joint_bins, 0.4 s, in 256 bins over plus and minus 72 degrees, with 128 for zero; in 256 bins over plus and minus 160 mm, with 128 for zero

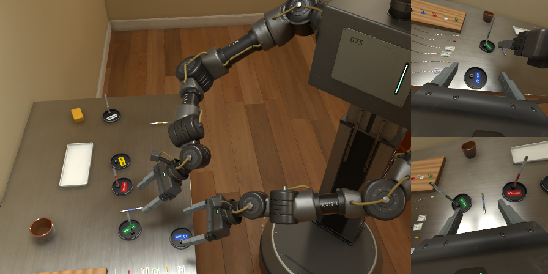R joints 50 39 -63 88 -39 -74 -57, 669 -378 943, 64 -43 -63, -56 -83 -1, 81. L joints 54 -7 -75 53 -13 -20 -124, 662 -209 946, 56 -67 -49, -77 -64 0, 93. Torso joints 843. Camera 1123 257 1961, -53 -46 -71, -65 76 -1

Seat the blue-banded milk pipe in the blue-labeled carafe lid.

128 127 129 126 128 127 129 188 128 126 128 124 129 130 127 215 128
